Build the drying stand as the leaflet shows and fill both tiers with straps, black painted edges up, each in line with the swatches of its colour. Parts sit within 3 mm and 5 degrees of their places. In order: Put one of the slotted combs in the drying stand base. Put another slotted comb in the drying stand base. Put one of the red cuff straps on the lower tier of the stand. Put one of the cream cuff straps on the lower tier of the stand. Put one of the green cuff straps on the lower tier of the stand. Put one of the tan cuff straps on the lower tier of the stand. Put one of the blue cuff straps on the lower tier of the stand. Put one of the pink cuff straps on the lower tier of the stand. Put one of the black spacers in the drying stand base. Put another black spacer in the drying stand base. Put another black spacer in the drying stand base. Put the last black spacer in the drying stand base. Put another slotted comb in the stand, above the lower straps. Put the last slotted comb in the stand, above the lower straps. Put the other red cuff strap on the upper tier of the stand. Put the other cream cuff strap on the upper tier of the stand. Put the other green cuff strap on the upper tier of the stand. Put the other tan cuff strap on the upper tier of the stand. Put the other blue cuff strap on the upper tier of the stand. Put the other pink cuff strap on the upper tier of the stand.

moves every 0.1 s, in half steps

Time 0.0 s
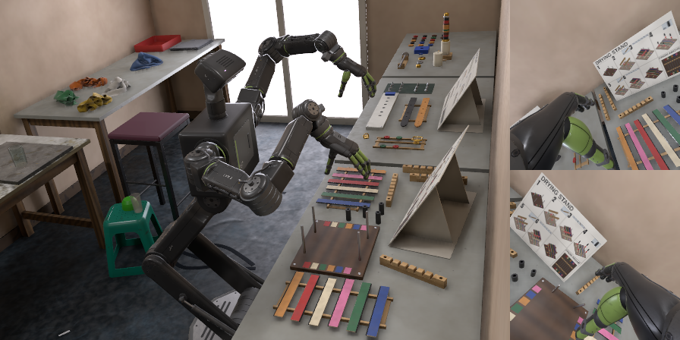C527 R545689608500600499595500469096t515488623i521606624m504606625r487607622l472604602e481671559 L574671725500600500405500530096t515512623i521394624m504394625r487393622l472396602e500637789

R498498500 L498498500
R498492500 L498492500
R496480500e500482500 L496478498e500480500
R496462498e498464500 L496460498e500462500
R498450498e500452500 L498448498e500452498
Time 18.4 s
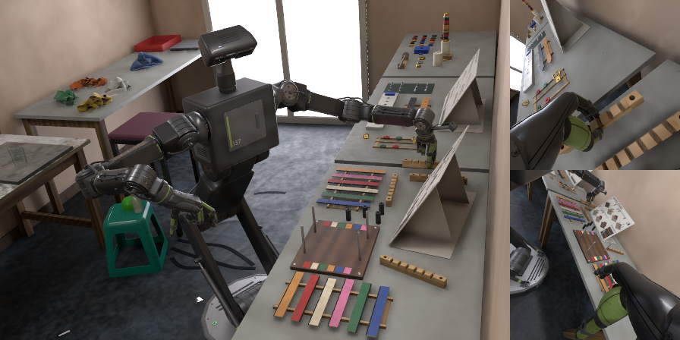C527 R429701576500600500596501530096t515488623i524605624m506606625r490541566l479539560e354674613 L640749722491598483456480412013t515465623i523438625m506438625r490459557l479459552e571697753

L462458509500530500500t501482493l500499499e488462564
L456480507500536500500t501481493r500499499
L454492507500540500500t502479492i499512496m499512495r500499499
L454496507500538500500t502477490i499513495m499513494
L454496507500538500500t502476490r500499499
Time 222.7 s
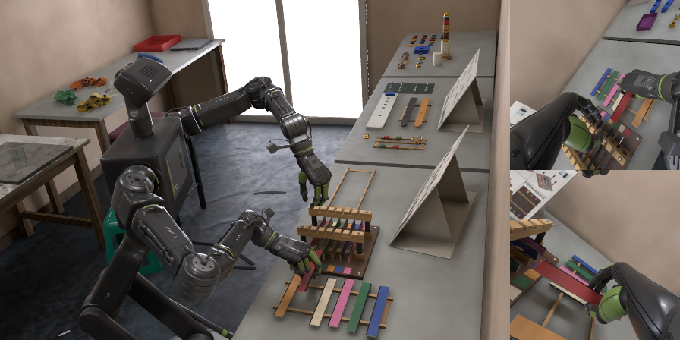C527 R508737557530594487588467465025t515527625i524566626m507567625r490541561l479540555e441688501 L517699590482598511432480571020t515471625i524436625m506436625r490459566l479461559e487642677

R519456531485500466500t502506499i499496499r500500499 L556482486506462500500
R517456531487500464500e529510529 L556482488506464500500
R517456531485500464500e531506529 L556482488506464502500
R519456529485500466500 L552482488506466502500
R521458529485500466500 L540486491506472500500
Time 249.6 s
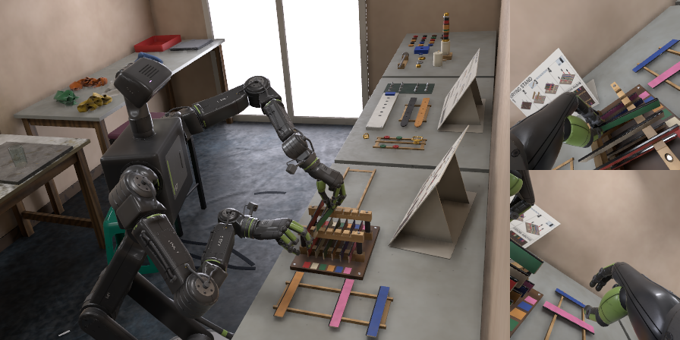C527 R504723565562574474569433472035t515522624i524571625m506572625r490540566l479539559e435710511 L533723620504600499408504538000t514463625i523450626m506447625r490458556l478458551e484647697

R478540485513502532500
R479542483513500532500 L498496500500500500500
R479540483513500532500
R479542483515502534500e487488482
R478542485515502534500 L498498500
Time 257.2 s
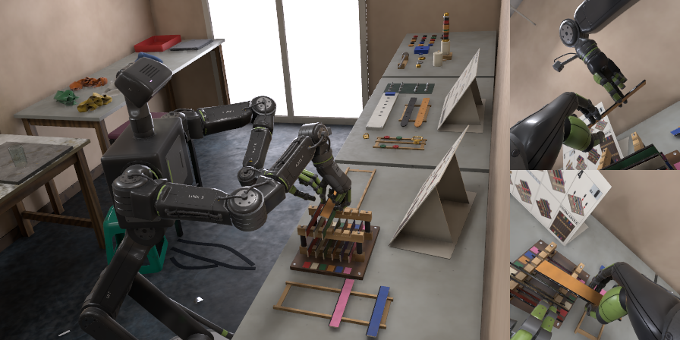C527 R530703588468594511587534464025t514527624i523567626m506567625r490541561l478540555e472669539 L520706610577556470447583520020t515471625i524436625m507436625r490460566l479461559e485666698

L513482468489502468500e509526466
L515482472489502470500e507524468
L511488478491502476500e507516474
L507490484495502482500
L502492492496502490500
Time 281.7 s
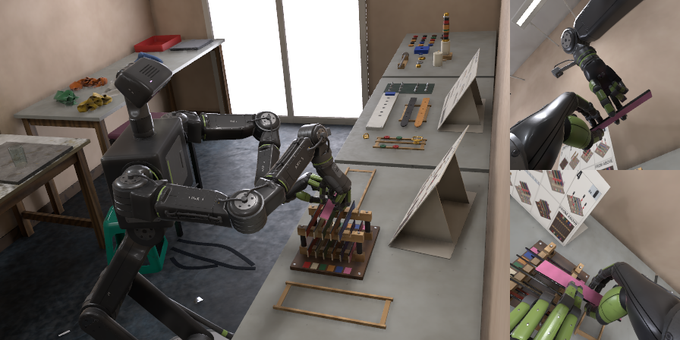C527 R530702588469594511587533464025t515526624i524565625m506566625r490541561l479540555e472670538 L530704600587534465467594509006t515465624i524444626m507443625r490460566l478461559e487677688

Lt500496500i500506499m500505500
Lt500496500i500505499m500505500
Lt500498499i499503499m500501499
Lt500494498i498504499m499501499r500500499l500500499
Lt501489496i498506498m499503498r500500497l501500497
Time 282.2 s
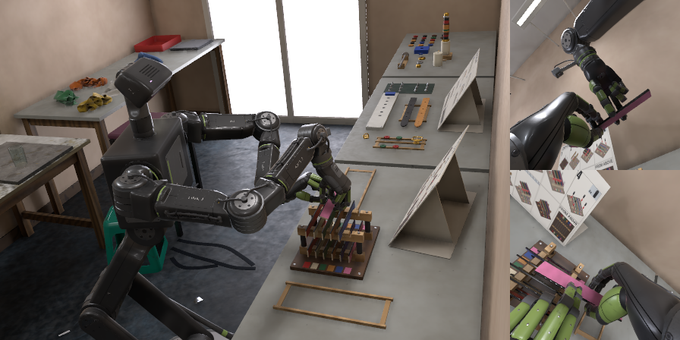C527 R530702588469594511587533464025t515526624i524566625m506566625r490541561l479540555e472670538 L529704601587534465467594509001t515463624i524447626m506447625r490460565l478461559e487677688

Rt500504499m500499500 Lt501489496m499504498
Rt500501500i500499500 Lt501489496i498507497m500505497r500500497l501499497
R498496500t500499500i500501500m500501500 Lm500505498r500500497l501499498
Rt500497500i500503500m500503500 Li498507497r500500497l500499498
R500492498t500496500i500504500m500504500 Lr500500497l500500498
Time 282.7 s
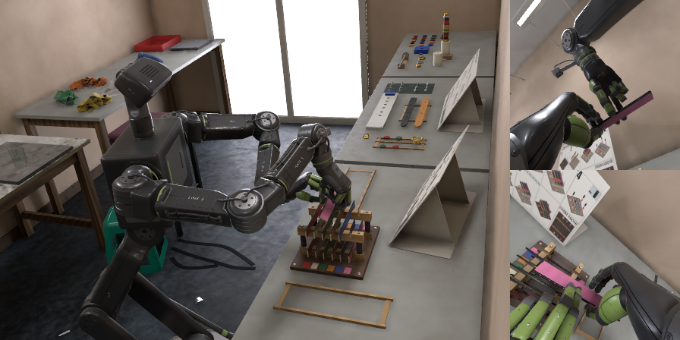C527 R530702588469594511587533464029t515524624i524568625m506568625r490541561l479540555e472670538 L529704601587534465467594509000t515462624i523448625m506447625r491460560l479460554e487677688

R504476492
R505460484t500499500i500503500m500502500r500500501l500500501e500466494 L498498500500500502500r500499497l500499498e502492496
R489462458502494500500r500500502l500500502e489466462 L504500502504500508500
R470476431502484496500m500501500r500499503e472490427 L508504504508500514500
R458496431502474494500i500501500r500499503l500500502e463514419 L514508506509500522500i499506498r499499499l500499499
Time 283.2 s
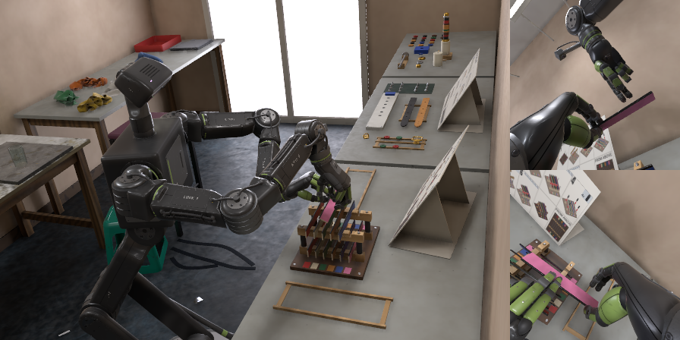C527 R527695577470595510590532471034t515522624i524571625m506571625r491541564l479540557e469665530 L531706602584542466459591512000t515462624i523448625m506447625r491459557l479459552e487674689

R456508447504468492500e460522427 L518510507513502528500
R457514457504466492500r499500502e458520433 L522512511515502530500
R457514459504464492500l500499501 L524514513515502532500r500499499
R457512461504464492500r500500501 L524514513515502532500
R457514459502464492500 L522514513515502532500
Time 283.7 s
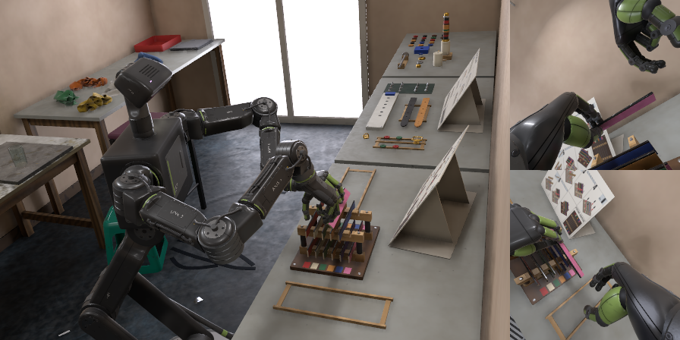C527 R516699565475597504597525503035t515522624i524572625m506571625r490540566l479539559e457671511 L537711604567569472436573524000t515462624i524448626m506447625r490458556l478458551e486666694

R457516459502464492500l500500501e469512471 L522514513515502532500e500458506
R457516459504464492500e443528452 L524514513515500532500e502456500
R457514459506464492500 L524514511515500532500e500460496
R457514459504464492500 L522516511515502532500e500462490
R457512459504464492500 L524514511515502532500e501454484
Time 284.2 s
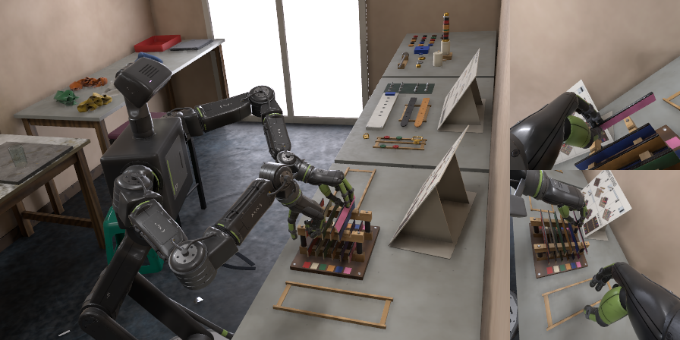C527 R506704553482598499592517537035t515522624i524572625m506571625r490540566l478539560e441676497 L543717608543589483418546533000t515462624i524448626m506447625r490458556l478458551e486655694

R457516459504464492500 L524516513515502532500e501456476
R459514459504466490500 L524516513515502532500e501456470
R457514461504466492500 L524516513515500532500e501460462
R457514459504464492500 L524514511513500532500e503476462
R457516459504464492500 L522514511513500530500e505496468
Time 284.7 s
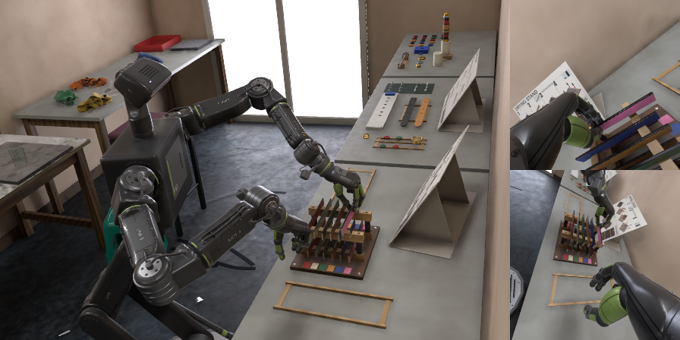C527 R495709541490600498575508565035t515522624i524572625m506571625r490540566l478539560e423676488 L549722611514599495409515538000t515462624i524448626m506447625r490458556l478458551e486645686

R457514461504464492500 L518512511509502524500
R457514461504464492500 L510510508507502516500
R459514461502464492500 L504504504504500508500
R461514463502468492500
R469510471502474494500
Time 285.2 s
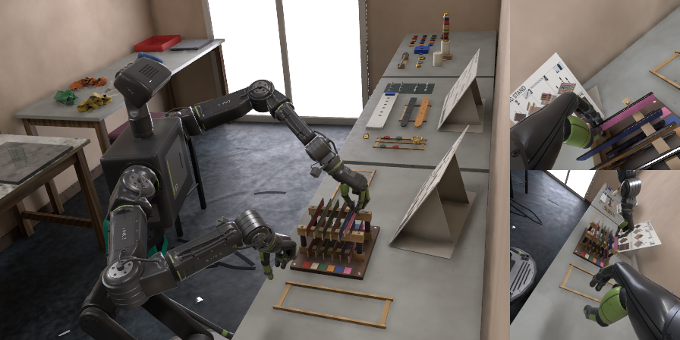C527 R485713531498600499552502585035t515522624i524572625m506571625r490540566l478539560e408673484 L551724612503600499408503539000t515462624i524448626m506447625r490458556l478458551e487646682

R479506479502482494500 L498498504500500500500
R488502490500490498500 L498498504
R494500498500496500500
hold
hold
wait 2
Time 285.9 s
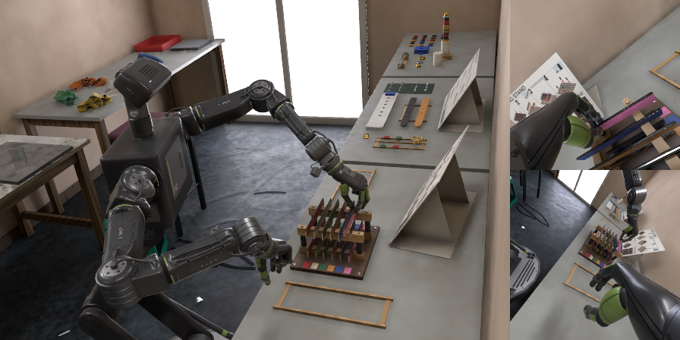C527 R483714528500600500546500589035t515522624i524572625m506571625r490540566l478539560e404672483 L551724612503600499408503539000t515462624i524448626m506447625r490458556l478458551e487646682

hold
R500496506 L498498504
hold
hold
hold
L500504506498496494500
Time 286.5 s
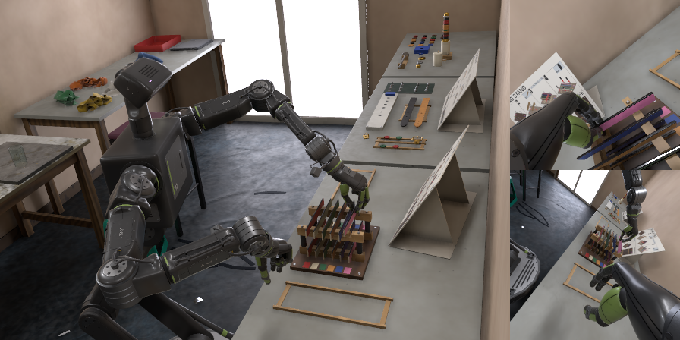C527 R483714529500600500546500589035t515522624i524572625m506571625r490540566l478539560e405672483 L551724613503600499408503539000t515462624i524448626m506447625r490458556l478458551e487646682

L502510510494492490500
L500516508494494492500e502524514
L500518506e504528508
L498520502e504524500
L500518502
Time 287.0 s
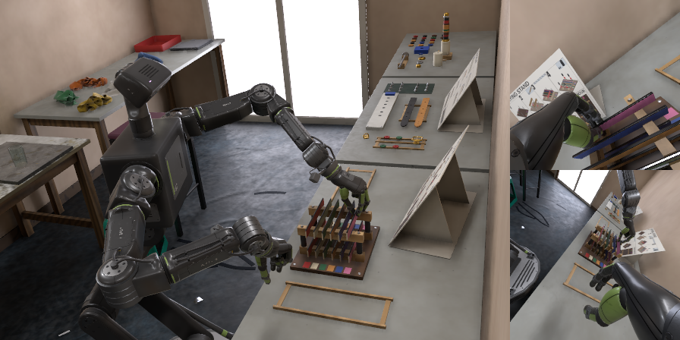C527 R483713529500600500546500589035t515522624i524572625m506571625r490540566l478539560e405672483 L552728614509600497407509535000t515462624i524448626m506447625r490458556l478458551e488651684

L498512502
hold
hold
hold
R498498502 Lt502490497i498507498m499506497r500499499
L498498502
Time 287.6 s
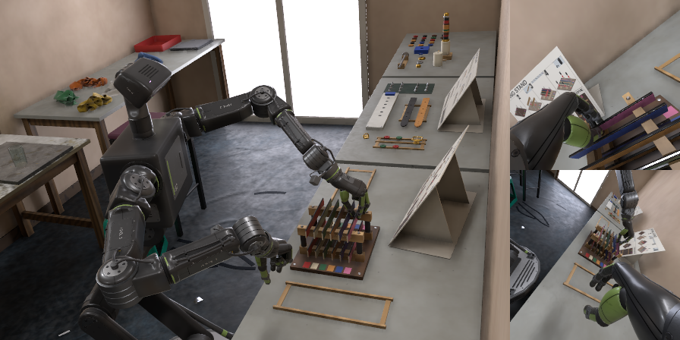C527 R483714529500600500546500589035t515522624i524572625m506571625r490540566l478539560e405672483 L552730614509600497407509535000t515462624i524448626m506447625r490458556l478458551e488652684

hold
hold
L498498500
Lt502492498i499504498m500504498
L498496500t501497499i500501499m500501499
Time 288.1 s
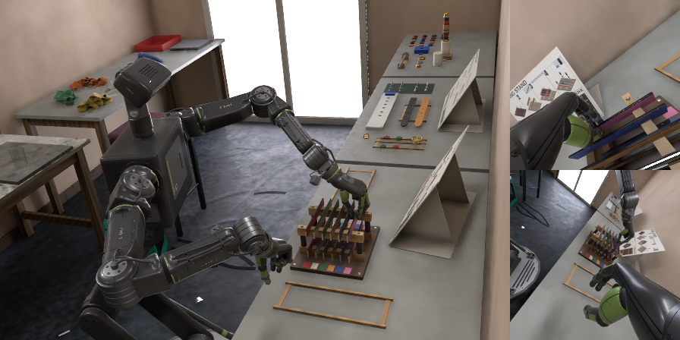C527 R483714529500600500546500589035t515522624i524572625m506571625r490540566l478539560e405672483 L552730613509600497407509535000t515463624i524448626m506447625r490457556l478458551e488652684

Lt500501500i500499500m500499500
Lt500503500i500497500m500497500
L498494502t500504500i500496500m500496500
L498490502i500497500
L498484502t500499500i500495500m500497500r500501502l500501501
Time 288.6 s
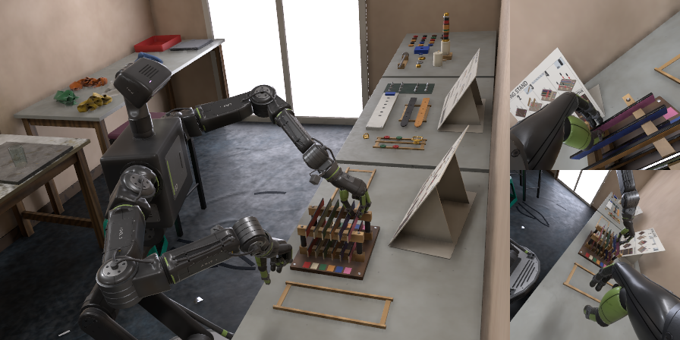C527 R483714529500600500546500589035t515522624i524572625m506571625r490540566l478539560e405672483 L552729613509600497407509535009t515467624i524444626m506443625r490457556l478458551e488651684

L498476502t500499500r500502506l500501503
L496468504t500504500i500493500m500494500r500501505l500501503
L492466512500504500500t500517500i500483500m500482500r500501503l501502506
L483468523500508500500t500519500i500481500m500480500r500500502
L466476549502518500500r500500502l501501504e480474557
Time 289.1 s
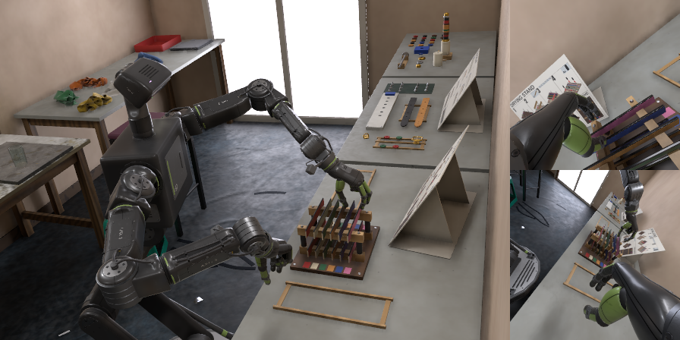C527 R483714529500600500546500589035t515522624i524572625m506571625r490540566l478539560e405672483 L549721616509600497408509539043t515482624i524424626m506424625r490459562l479461558e486647688

L450486570502530502500r500500502l500500502e471476579
L441490582502534502500r500500502e461480593
L439490584502534502500r500500502e455496597
L437490582504536504500r500500502e451510595
L437490582504536504500e445510588
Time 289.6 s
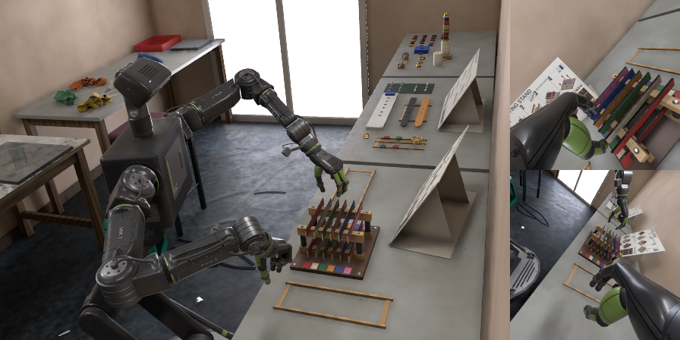C527 R483714529500600500546500589035t515522624i524572625m506571625r490540566l478539560e405672483 L533719637506600497425506566050t515486624i524421626m506420625r490459565l479461559e475644713

L439490582502536502500r500501501e439508582
L437492582502536504500
L437490582504536504500
L439490584504538502500
L439492584502538502500
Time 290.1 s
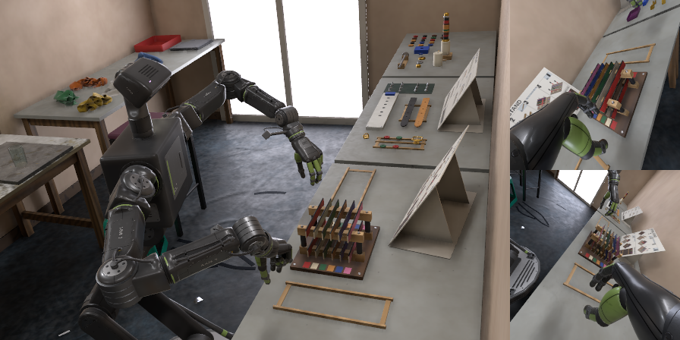C527 R483714529500600500546500589035t515522624i524572625m506571625r490540566l478539560e405672483 L517716659504600498450503587050t515486624i524421626m506420625r490460566l479461559e457649733

L439492582502536504500
L440492578504534504500
L444492574504532504500
L456492559502526504500
L469494543502520502500
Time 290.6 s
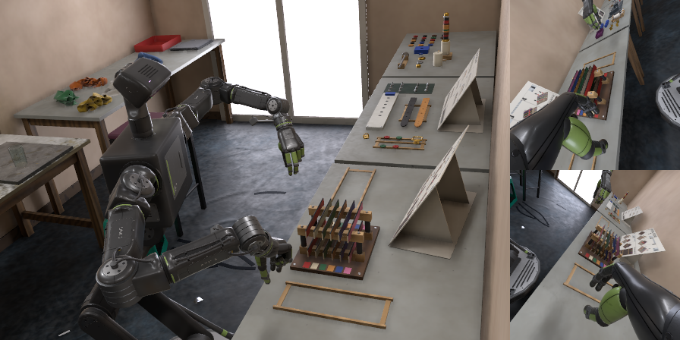C527 R483713529500600500546500589035t515522624i524572625m506571625r490540566l478539560e405672483 L503715677501600499475501597050t515486624i524421626m506420625r490460566l479461559e440657744

L483498523
hold
hold
hold
L498498500
hold
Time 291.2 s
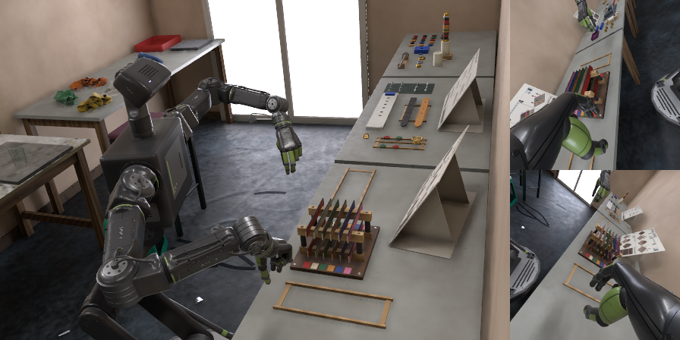C527 R483714529500600500546500589035t515522624i524572625m506571625r490540566l478539560e405672483 L502715679501600500478500598050t515486624i524421626m506420625r490460566l479461559e438658745

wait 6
L498498498
hold
L498498500
hold
hold
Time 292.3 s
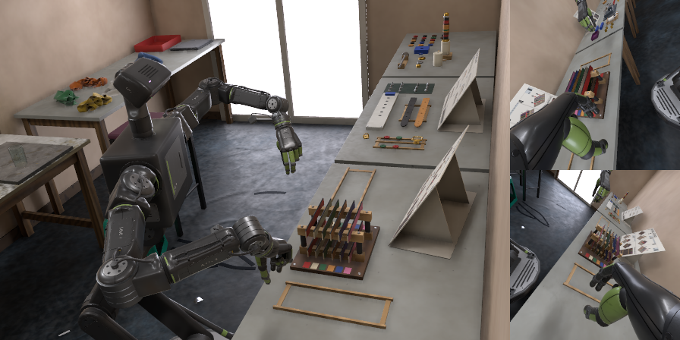C527 R483714529500600500546500589035t515522624i524572625m506571625r490540566l478539560e405672483 L502715679501600500478500598050t515486624i524421626m506420625r490460566l479461559e438658745

hold
hold
hold
hold
hold
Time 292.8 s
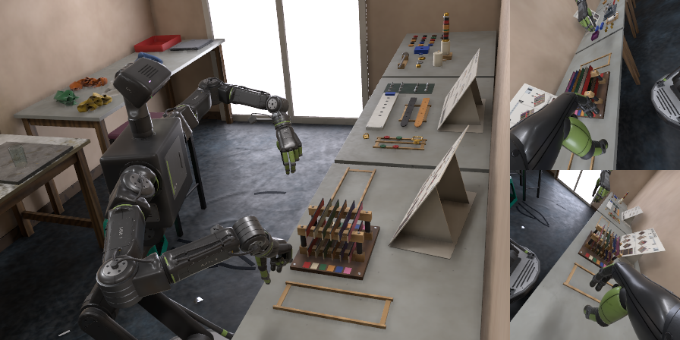C527 R483714529500600500546500589035t515522624i524572625m506571625r490540566l478539560e405672483 L502715679501600500478500598050t515486624i524421626m506420625r490460566l479461559e438658745

done
